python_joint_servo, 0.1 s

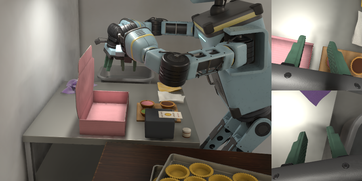R joints 111 29 -86 80 73 -86 28, 626 -181 106, 24 -7 -97, 38 -91 16, 36. L joints 105 38 -71 102 100 -79 -29, 499 83 182, 0 -50 -87, -100 2 -1, 41. Torso joints 432. Base. Camera 460 1450 580, 0 -94 -35, -100 -1 3
right.servo_j([1.929, 0.505, -1.510, 1.404, 1.281, -1.503, 0.490])
right.gripper.move(0.036)
left.servo_j([1.835, 0.664, -1.232, 1.775, 1.747, -1.374, -0.502])
left.gripper.move(0.041)
torso.move(0.432)
base.move(0.000, 0.000, 0.000)

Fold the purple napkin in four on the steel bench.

right.servo_j([1.917, 0.470, -1.511, 1.352, 1.243, -1.491, 0.582])
